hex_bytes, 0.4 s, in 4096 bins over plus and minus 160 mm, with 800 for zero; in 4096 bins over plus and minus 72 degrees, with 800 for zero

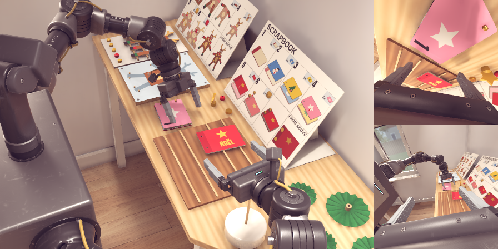R 107 758 721, -44 19 88, 89 -3 45, 110. L 4 1023 1173, 34 86 -38, 70 4 71, 110. Camera 1078, 1 68 74, 100 -1 0

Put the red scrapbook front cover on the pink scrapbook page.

80080080180080080000048D7DA9A75E28054C7002
